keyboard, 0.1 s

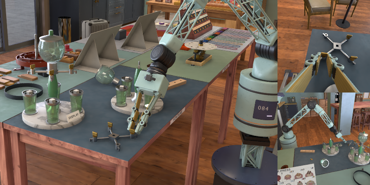R 20 698 1415, -32 76 -57, -87 1 50, 23. Camera 738, 2 36 93, 100 -5 0

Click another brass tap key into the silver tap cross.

> r1 x5
